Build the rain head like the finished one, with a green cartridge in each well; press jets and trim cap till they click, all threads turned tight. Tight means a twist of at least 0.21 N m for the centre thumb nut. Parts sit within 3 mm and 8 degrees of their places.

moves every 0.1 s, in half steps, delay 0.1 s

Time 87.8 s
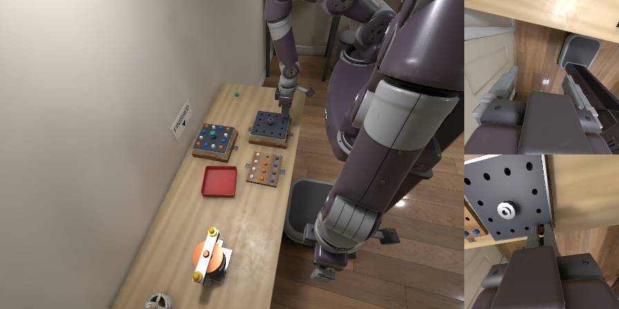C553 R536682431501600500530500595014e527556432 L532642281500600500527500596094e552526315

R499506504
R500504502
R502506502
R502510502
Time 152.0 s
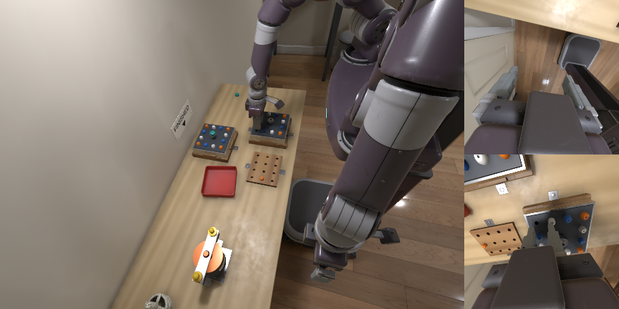C553 R507680412500600500530500595027e531558417 L532642281500600499527501596094e552526315

R502518396
R502518396498498500500
R503518398
R502518396
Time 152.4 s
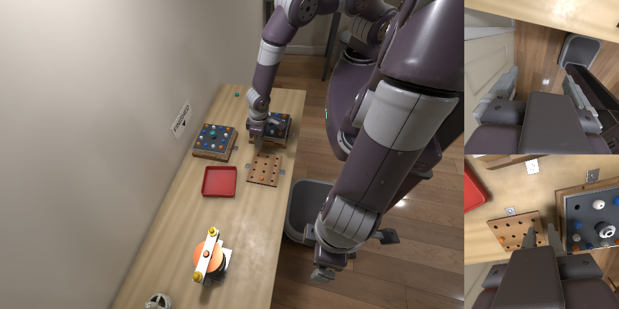C553 R506685390500600501530499596027e533565402 L532642281500600499527501596094e552526315

R500520396
R501522400
R501528415
R502536441498498500500
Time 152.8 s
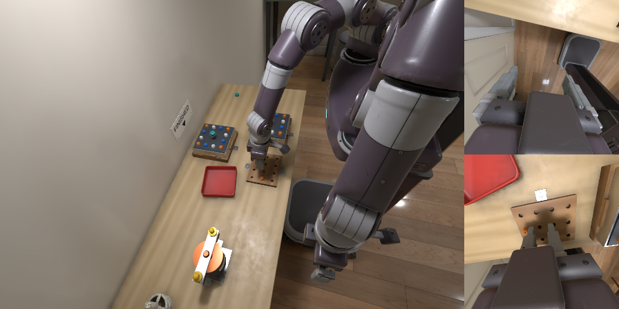C553 R506690368500600501530499596027e536574389 L532642281500600499527501596094e552526315

R502536465
R502530487
R500518500
hold
